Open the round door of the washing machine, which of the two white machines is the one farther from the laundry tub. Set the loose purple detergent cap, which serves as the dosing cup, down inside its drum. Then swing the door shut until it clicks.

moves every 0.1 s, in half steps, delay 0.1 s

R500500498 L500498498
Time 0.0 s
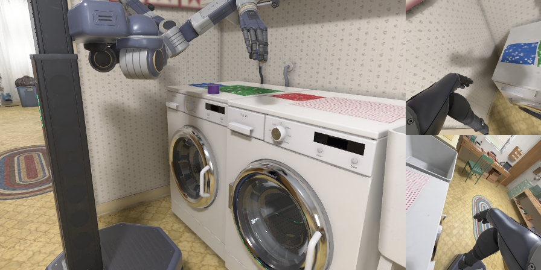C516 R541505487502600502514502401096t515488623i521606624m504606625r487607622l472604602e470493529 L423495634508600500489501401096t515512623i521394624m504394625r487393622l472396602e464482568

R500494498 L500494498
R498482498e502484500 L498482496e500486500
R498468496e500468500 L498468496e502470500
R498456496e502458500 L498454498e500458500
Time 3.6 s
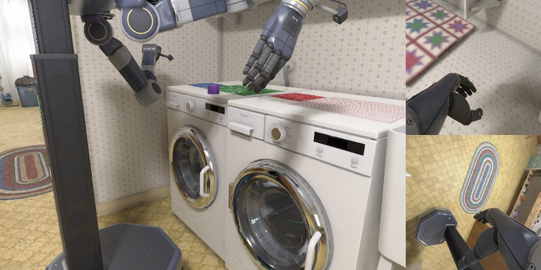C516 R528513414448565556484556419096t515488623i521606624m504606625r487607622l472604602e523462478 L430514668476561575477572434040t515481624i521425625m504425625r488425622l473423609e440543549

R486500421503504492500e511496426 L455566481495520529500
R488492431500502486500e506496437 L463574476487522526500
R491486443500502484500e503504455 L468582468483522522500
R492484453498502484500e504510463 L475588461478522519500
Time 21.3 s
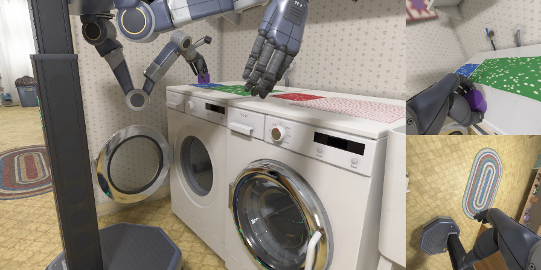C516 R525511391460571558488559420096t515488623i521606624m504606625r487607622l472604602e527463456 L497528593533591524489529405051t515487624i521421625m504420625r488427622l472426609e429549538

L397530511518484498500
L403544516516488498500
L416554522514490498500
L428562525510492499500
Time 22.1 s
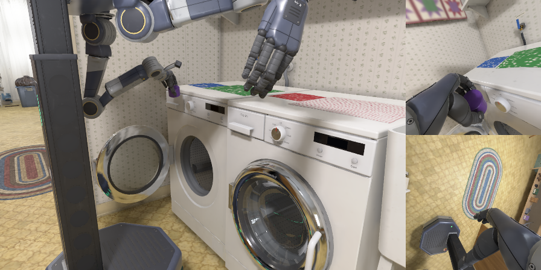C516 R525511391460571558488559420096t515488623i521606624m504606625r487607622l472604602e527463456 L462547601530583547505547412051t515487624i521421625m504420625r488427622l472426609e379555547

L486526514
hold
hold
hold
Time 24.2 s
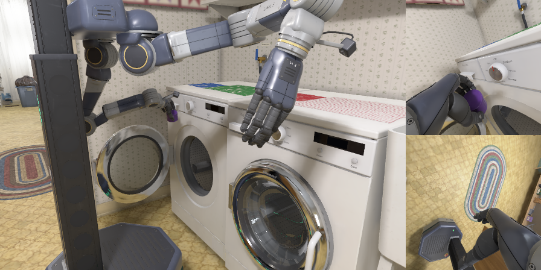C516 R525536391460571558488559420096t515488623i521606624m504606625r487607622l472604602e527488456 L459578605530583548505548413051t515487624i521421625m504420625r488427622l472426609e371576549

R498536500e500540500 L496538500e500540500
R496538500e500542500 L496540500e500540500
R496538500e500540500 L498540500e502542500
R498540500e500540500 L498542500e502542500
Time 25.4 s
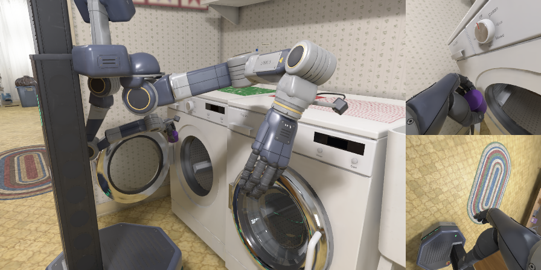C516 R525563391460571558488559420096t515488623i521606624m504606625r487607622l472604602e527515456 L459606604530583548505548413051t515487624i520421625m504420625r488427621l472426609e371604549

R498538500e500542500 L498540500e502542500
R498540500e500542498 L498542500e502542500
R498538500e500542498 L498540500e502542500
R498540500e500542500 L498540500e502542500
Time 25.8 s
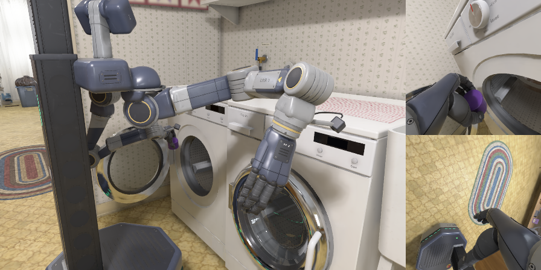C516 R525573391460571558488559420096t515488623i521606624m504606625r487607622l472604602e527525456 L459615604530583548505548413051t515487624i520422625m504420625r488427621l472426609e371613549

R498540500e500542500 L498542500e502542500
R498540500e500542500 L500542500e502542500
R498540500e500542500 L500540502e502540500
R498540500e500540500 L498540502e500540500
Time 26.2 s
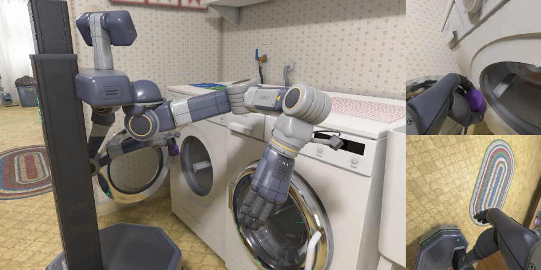C516 R525582391460571558488559420096t515488623i521606624m504606625r487607622l472604602e527534456 L459624604530583548505548413051t515487624i520422625m504420625r488427621l472426609e371623549

R498538500e500540500 L498540500e500540500
R498538500e500540500 L498540500e500540500
R498538500e500540500 L498540500e500540500
R498538500e500540500 L498540500e502540500
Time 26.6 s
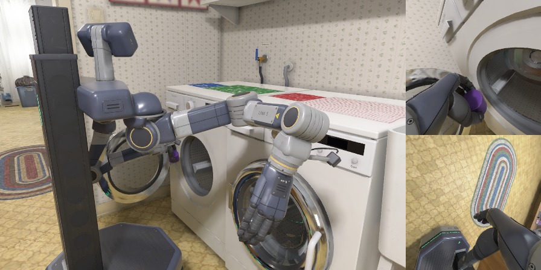C516 R525591391460571558488559420096t515488623i521606624m504606625r487607622l472604602e527543456 L459633605530583548505548413051t515487624i520422625m504420625r488427621l472426609e371632549

R498538500e500540500 L498538500e502540500
R498538500e500540500 L498538500e502540500
R498536500e500540500 L498538500e502540500
R498536500e500540500 L498538500e502540500
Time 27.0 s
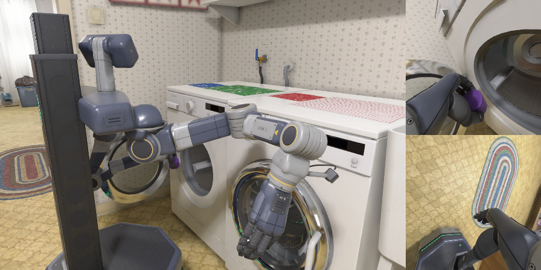C516 R525600391460571558488559420096t515488623i521606624m504606625r487607622l472604602e527552456 L459642605530583548505548413051t515487624i520422625m504420625r488427621l472426609e371641549

R498532500e500536500 L498534500e504542500
R498526502e498534498 L500528500e508544499
R498520502e500526500 L500522500e506532499
R498516500e500518500 L498514500e502518500
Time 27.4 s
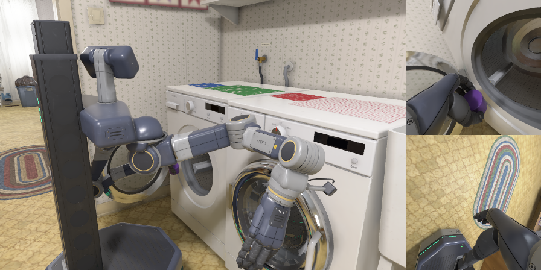C516 R525607391460571558488559420096t515488623i521606624m504606625r487607622l472604602e527560456 L459650605530583548505548413051t515487624i520422625m504420625r488427621l472426609e372650549

R498510500 L498508500e500508500
R498504500
hold
hold
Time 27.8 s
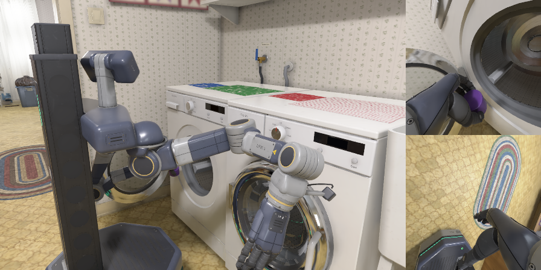C516 R525610392460571558488559420096t515488623i521606624m504606625r487607622l472604602e527563456 L459652605530583548505548413051t515487624i520422625m504420625r488427621l472426609e372653549

L516512512500504498500
L533522526500506496500
L549530538501508494500
L558536545501510492500t499485498i501509499m501506499
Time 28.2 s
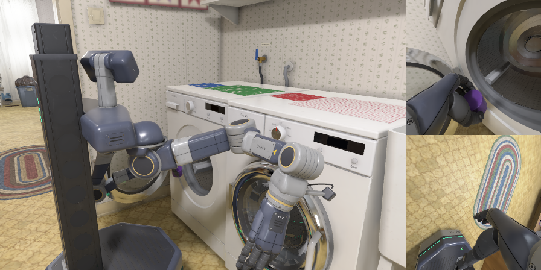C516 R525610391460571558488559420096t515488623i521606624m504606625r487607622l472604602e527563456 L464655609533582547504548412051t515487624i520422625m504420625r488427621l472426609e374653547

L567538550501512490500
L575538553499514490500
L579538557497514492500
L581536557497514494500
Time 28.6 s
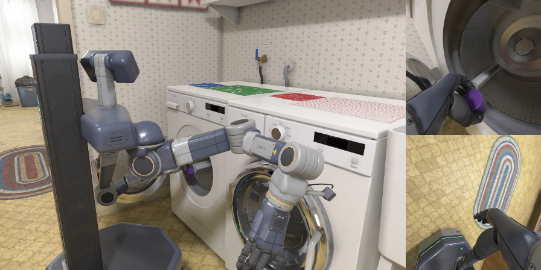C516 R525610391460571558488559420096t515488623i521606624m504606625r487607622l472604602e527563456 L481664620542580542498547412051t514488624i521422625m504420625r488427621l472426609e386656544

L585534552495514495500t502485498i499508499
L587530550492512497500
L590528547488512501500
L592526543485512508500
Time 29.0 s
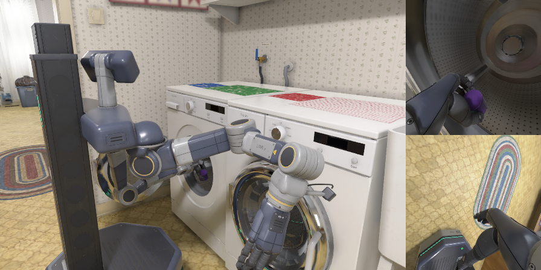C516 R525610391460571558488559420096t515488623i521606624m504606625r487607622l472604602e527563456 L500671631547582533490542410051t515488624i521422625m504420625r488427621l472426609e408656543

L586530530482510514500
L575538517478508519500e594456531
L553552504480504517500
L530564494486502514500
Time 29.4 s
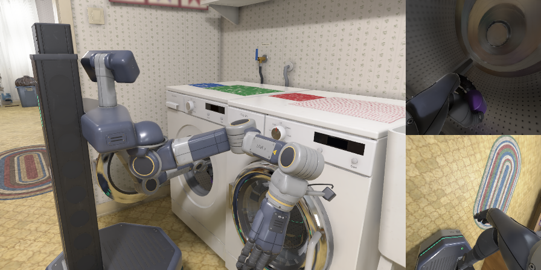C516 R525610391460571558488559420096t515488623i521606624m504606625r487607622l472604602e527563456 L518680636539590517480527406051t515488624i521422625m504420625r488427621l472426609e431648549

L511568493491500509500
L505560495495500505500
L502552498
L500542498500500502500
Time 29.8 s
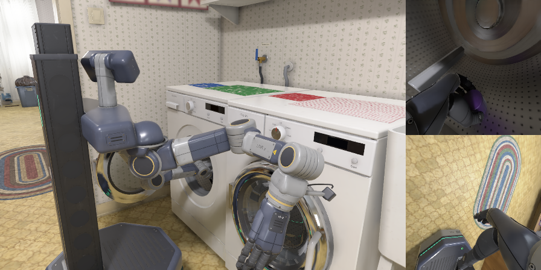C516 R525610391460571558488559420096t515488623i521606624m504606625r487607622l472604602e527563456 L521694634533594511478519404051t515488624i521422625m504420625r488427621l472426609e437644553

L500530500
L500520500
L498510500
L498502500t501489499i500506499m500504499
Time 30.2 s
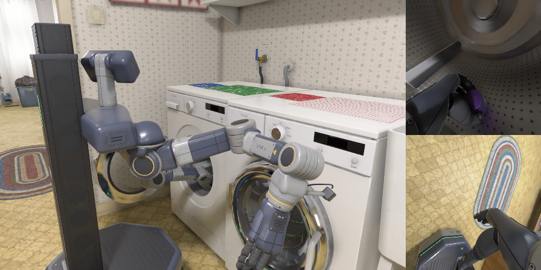C516 R525610391460571558488559420096t515488623i521606624m504606625r487607622l472604602e527563456 L521701634533594511478519404051t515488624i521422625m504420625r488427621l472426609e438643554

Lt500496500i500502500m500501500
Lt500501500i500499500m500499500r500499500l500499500
Lt500502500i500498500m500498500r500497500l500497500
Lt500503500i500497500m500497500r500496500l500496500
Lt500504500i500496500m500496500r500495500l500495500
Lt500507500i500492500m500493500r500486500l501487500
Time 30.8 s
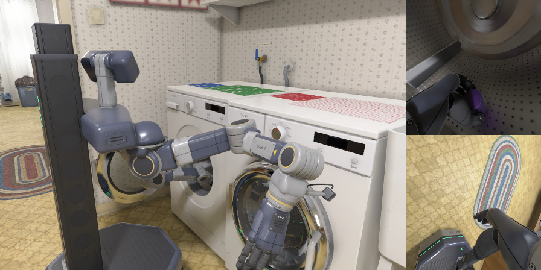C516 R525610391460571558488559420096t515488623i521606624m504606625r487607622l472604602e527563456 L521701634532594511478519404056t515490624i521419625m504418625r488424621l472423609e438643554

Lt500505500m500494500
hold
Ll500497499
hold
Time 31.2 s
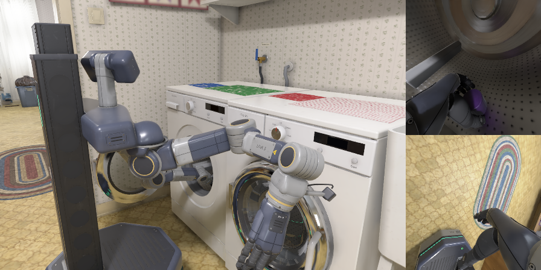C516 R525610391460571558488559420096t515488623i521606624m504606625r487607622l472604602e527563456 L521701634532594511478519404070t515496624i521411625m504411625r488411621l473411609e438643554

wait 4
L500498500
hold
hold
hold
L500482500
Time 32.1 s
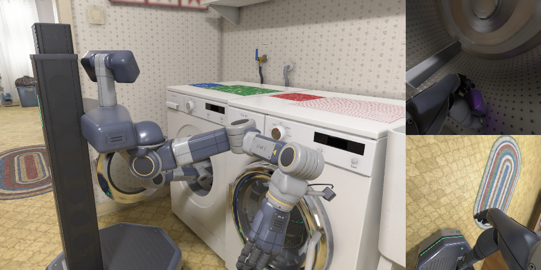C516 R525610391460571558488559420096t515488623i521606624m504606625r487607622l472604602e527563456 L521701634532594511478519404070t515496624i521411625m504411625r488410621l472408608e438643555

L498464500
L496446500502500498500
L492434501505500495500
L480424504513504492500
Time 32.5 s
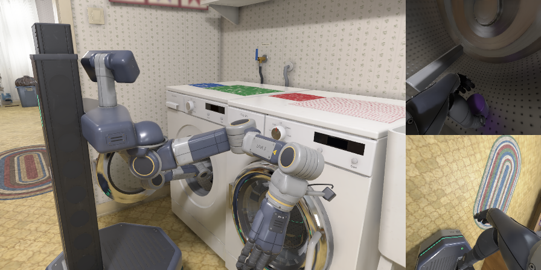C516 R525610391460571558488559420096t515488623i521606624m504606625r487607622l472604602e527563456 L520694634533594512478520405070t515496624i521411625m504411625r488410621l472408608e437644553

L466426502523506489500
L447442494526506485500
L429460482528506482500t500494500i500505500m500504500r500505500l500504501
L416470470526506483500i500506500m500510500r500506500l500510501
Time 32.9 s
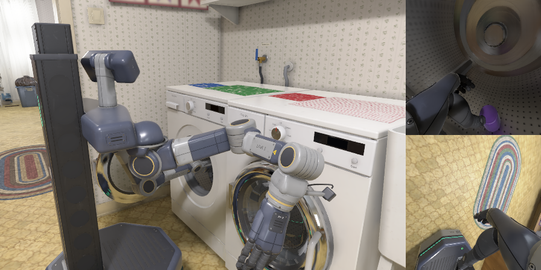C516 R525610391460571558488559420096t515488623i521606624m504606625r487607622l472604602e527563456 L513678635541588524477536409070t515496624i521411625m504411625r488410621l472408608e426650548

L409474461522504483500t500494500i500506500m500505500r500506500l500506500
L408474453516504486500t500495500i500505500m500505500r500505500l500504500
L411474450513504488500t500495500i500504500m500503500r500504500l500502500
L415472448509502491500t500499500i500501500m500501500
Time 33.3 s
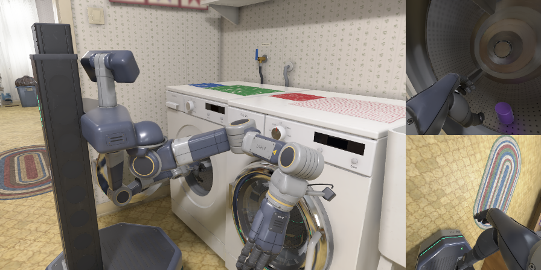C516 R525610391460571558488559420096t515488623i521606624m504606625r487607622l472604602e527563456 L494671627552577537479553418056t515489624i521418625m504418625r488417621l472416609e397657542

L417470446505502493500t500495500i500503500m500502500
L421470445503502496500t500498500i500501500m500501500e383466512
L425472449504500498500t500496500i500502500m500502500
L434472454t500501500i500499500m499500500
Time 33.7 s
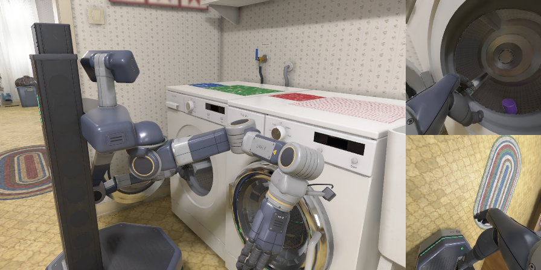C516 R525610391460571558488559420096t515488623i521606624m504606625r487607622l472604602e527563456 L476664615556572540481559421049t515485624i521421625m504421625r488420621l473419609e370652544

L441474459
L449478464
L458482471500500498500
L476490483m501500500
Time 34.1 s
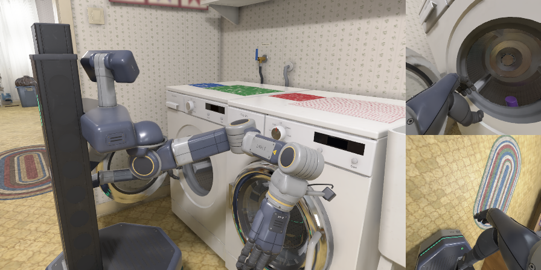C516 R525610391460571558488559420096t515488623i521606624m504606625r487607622l472604602e527563456 L463658606557571541482560422050t515485624i521421625m503421625r488420621l473419609e353643544

hold
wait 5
L498500500
hold
hold
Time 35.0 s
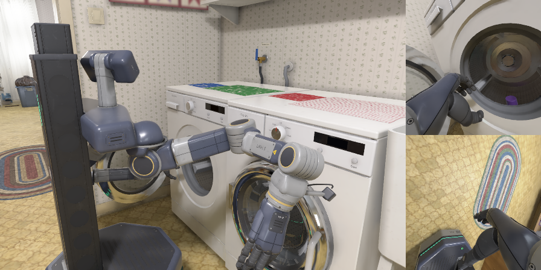C516 R525610391460571558488559420096t515488623i521606624m504606625r487607622l472604602e527563456 L460657603557571541482560422050t515486624i521421625m504421625r488420621l473419609e350640543

hold
R498494500 L498496500
R498486500e500488498 L500488500e498488504
R498478500e500478498 L500480500e500476504
R498470500e500470498 L498472500e500468500
R498464500e500464500 L498464500e500464498
